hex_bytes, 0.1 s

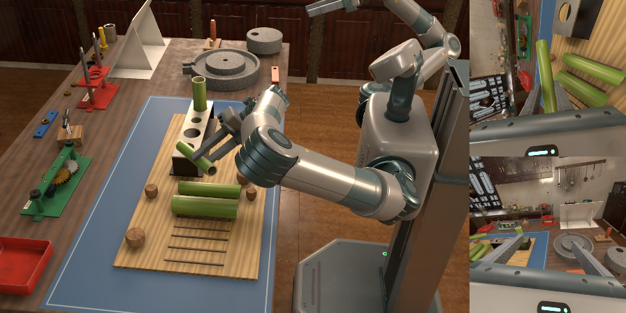R 273 640 1687, -95 31 0, 8 25 97, 128. L -96 819 1041, -76 63 -16, 60 77 22, 33. Base. Camera 996, 0 61 79, 100 0 0

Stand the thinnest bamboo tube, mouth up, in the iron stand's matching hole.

8008008008008008000008BB7A77DA8B186A9AAFFF800800800
